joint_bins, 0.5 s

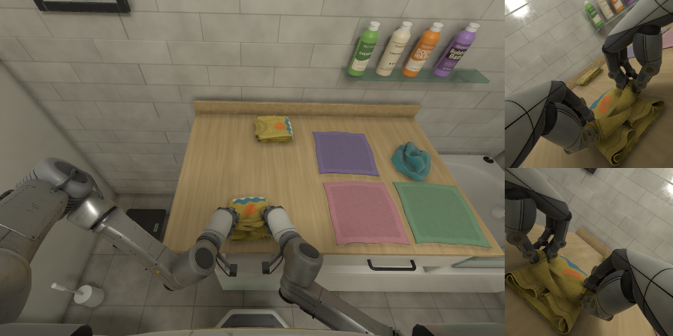R joints -4 24 -55 109 -41 -45 64, 448 -31 904, 37 13 -92, 88 26 39, 0, tips 18 46 133, 25 61 135, 7 61 135, -11 56 132. L joints 53 37 -125 113 -32 -82 127, 442 84 903, 37 -13 -92, -88 27 -39, 2, tips 18 -44 133, 25 -61 135, 6 -63 135, -11 -57 131. Torso joints 916. Base. Head 0 52. Camera 129 33 1610, 61 -2 -79, 0 -100 2

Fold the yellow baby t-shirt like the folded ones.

126 127 130 123 120 135 134 0 128 128 128 128 128 128 128 128 128 128 128 128 126 127 128 125 126 128 129 0 128 127 128 128 129 128 128 129 128 128 128 128 128 128 128 128 128 128
